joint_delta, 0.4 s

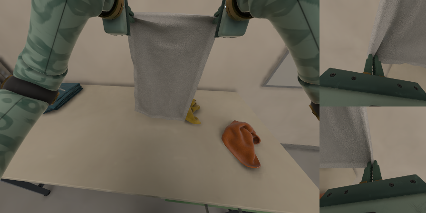R joints 102 23 -51 111 72 -125 10, 579 -108 1338, 97 3 -22, 22 0 98, 4. L joints 99 27 -45 114 74 -129 7, 575 150 1340, 98 1 -22, -22 0 -98, 4. Torso joints 295. Base. Head 7 40. Camera 167 9 1340, 76 9 -64, 12 -99 0

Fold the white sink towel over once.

R500500500501498500501498 L499500500501498500500499 B496604502 E501500
